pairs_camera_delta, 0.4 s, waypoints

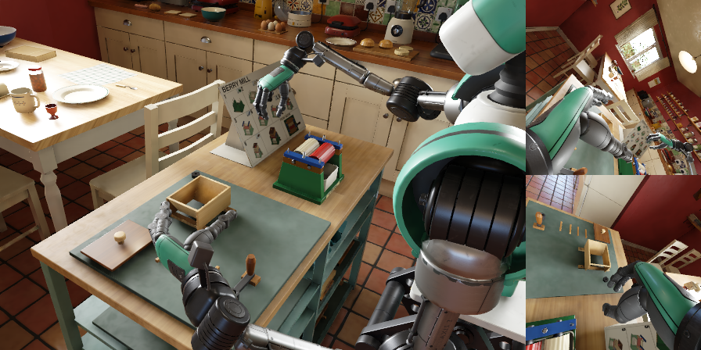R 27 -181 1202, -5 87 49, -89 19 -42, 30, tips 15 24 125, 24 69 125, 6 69 125, -10 40 66, -21 39 59. L -109 63 680, 23 -56 79, 97 7 -24, 96, tips 15 12 123, 21 -106 124, 4 -106 125, -13 -107 122, -28 -104 102. Base. Camera 738, 5 -85 -52

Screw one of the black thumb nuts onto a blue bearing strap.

R: position x=+0 y=+0 z=-1 grip=-1 thumb thumb_x=+0 thumb_y=+0 thumb_z=+0 index index_x=+0 index_y=+0 index_z=+0 middle middle_x=+0 middle_y=+0 middle_z=-1 ring ring_x=+0 ring_y=+0 ring_z=+0 little little_x=+0 little_y=+0 little_z=+0 | L: position x=+0 y=+0 z=+0 rotation rx=+0.0 ry=+0.0 rz=+0.0 | base forward=+61 left=-29 turn_left=+0.0
